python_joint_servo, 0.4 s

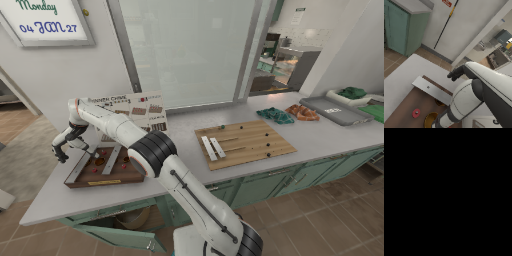R joints -43 45 51 9 69 -67, 547 608 1032, -4 -1 -100, 12 99 -2, 136, tips 22 -14 176, 34 147 177, 9 148 178, -14 57 94, -30 55 85. Torso joints 486. Base. Camera 25 141 1563, 75 -17 -64, -21 -98 0
arm.servo_j([-0.757, 0.781, 0.895, 0.154, 1.205, -1.169])
arm.gripper.move(0.136)
arm.move_thumb(0.022, -0.014, 0.176)
arm.move_index(0.034, 0.147, 0.177)
arm.move_middle(0.009, 0.148, 0.178)
arm.move_ring(-0.014, 0.057, 0.094)
arm.move_little(-0.030, 0.055, 0.085)
torso.move(0.486)
base.move(0.000, 0.000, 0.000)

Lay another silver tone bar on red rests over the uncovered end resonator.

arm.servo_j([-0.697, 0.604, 1.180, 0.242, 1.130, -1.279])
arm.gripper.move(0.098)
arm.move_thumb(0.022, 0.010, 0.177)
arm.move_index(0.034, 0.125, 0.178)
arm.move_middle(0.009, 0.125, 0.178)
